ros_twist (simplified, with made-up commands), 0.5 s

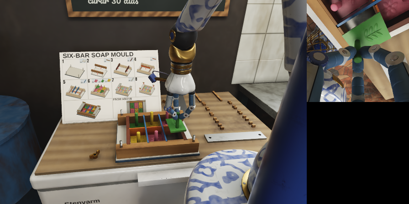R 365 150 996, 1 -1 -100, 50 -86 1, 5, tips 0 -11 145, 9 5 145, -9 5 145. Base. Camera -184 301 1336, 88 -11 -46, -12 -99 1

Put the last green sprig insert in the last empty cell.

twist: {linear: {x: -0.007, y: 0.011, z: -0.025}, angular: {x: 0.00, y: 0.00, z: 0.00}}
gripper: {position: 0.006}
thumb: {thumb_x: 0.000, thumb_y: -0.009, thumb_z: 0.007}
index: {index_x: 0.010, index_y: 0.006, index_z: 0.011}
middle: {middle_x: -0.011, middle_y: 0.006, middle_z: 0.012}
cmd_vel: {linear: {x: 0.000, y: 0.000}, angular: {z: 0.000}}
